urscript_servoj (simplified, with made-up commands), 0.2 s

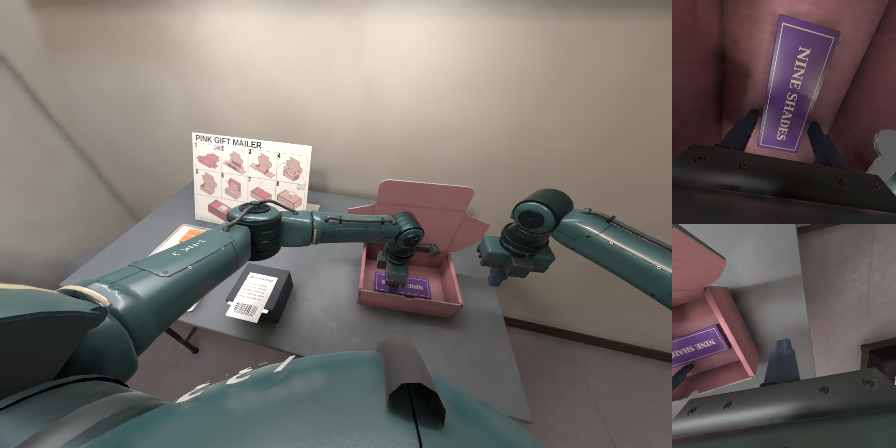R joints 63 49 -70 99 68 -96 46, 470 -269 112, 1 -11 -99, 1 -99 11, 0. L joints 67 2 -92 66 71 -79 -19, 467 -46 16, -1 -1 -100, -100 -7 1, 70. Torso joints 382. Base. Head 14 44. Camera 109 20 564, 70 17 -69, 24 -97 0
right: servoj([1.1022, 0.8568, -1.2204, 1.7233, 1.1923, -1.6715, 0.7953])
right: rq_move(255)
left: servoj([1.1780, 0.0279, -1.6020, 1.1549, 1.2337, -1.3764, -0.3353])
left: rq_move(93)
set_torso([0.382])
set_base([0.000, 0.000, 0.0000])
set_head([0.2402, 0.7682])

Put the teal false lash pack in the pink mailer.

right: servoj([1.1023, 0.8572, -1.2201, 1.7246, 1.1923, -1.6717, 0.7960])
right: rq_move(254)
left: servoj([1.2150, 0.0469, -1.5748, 1.2088, 1.2533, -1.4255, -0.3153])
set_head([0.2375, 0.7682])
